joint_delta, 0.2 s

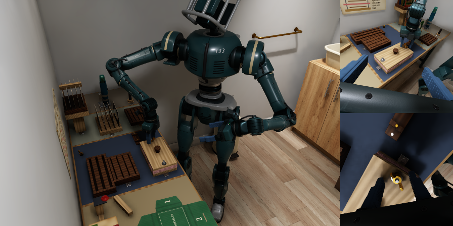R joints 67 54 -101 117 63 -71 -22, 349 -215 71, 1 -1 -100, -100 -2 0, 50. L joints 27 37 -22 103 -77 79 -63, 433 106 264, -4 -91 -42, -100 7 -5, 110. Torso joints 493. Base. Camera 1362 322 980, -77 -32 -55, -38 92 -1

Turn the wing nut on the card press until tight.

R500500500500499500500500 L500500500499500500499500 B500500500
